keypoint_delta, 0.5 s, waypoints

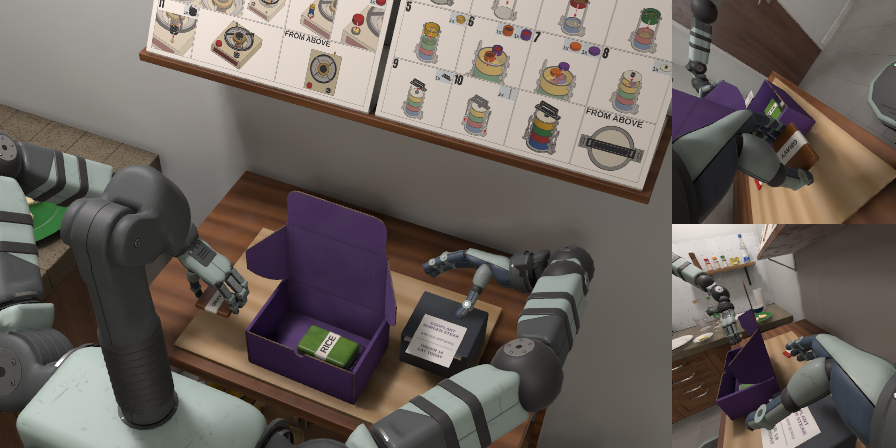R 166 1091 987, -80 49 -34, -39 1 92, 81, tips 13 -15 101, 18 94 102, 3 94 103, -11 94 100. L -211 1181 1049, 9 99 5, -88 5 47, 64, tips 13 -3 105, 18 -80 106, 3 -80 105, -10 -79 102. Base. Camera 1286, 0 69 72, 100 1 0

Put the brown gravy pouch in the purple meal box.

R502501500500500501500500501t499500500m500499500r500500500 L628486450511500492486502505t499489500i500504501m500503500r500502500 B500501500
